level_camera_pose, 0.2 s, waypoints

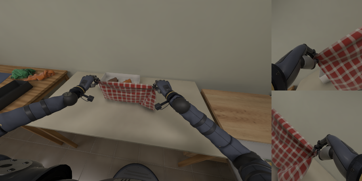R 129 419 441, -21 74 64, -24 -68 70, 0, tips 9 52 119, 23 49 123, 3 62 128, -13 50 122, -27 52 110. L -271 419 498, 18 70 69, -17 71 -68, 0, tips 15 -51 120, 22 -56 125, 4 -54 124, -12 -51 122, -28 -53 109. Base. Head 8 45. Camera 1480, 0 71 71, 100 0 0
R532605360479574564476432570000t500500500i500500500m500500500r500500500l500500500 L432605374518570569483571432000t500500500i500500500m500500500r500500500l500500500 B500500500 E500500

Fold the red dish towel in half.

R531611353479575563476434571000t510524485i496487493m502482492 L431611367517572568482570431000t505474484i497520491m501509496r500499500 E500499
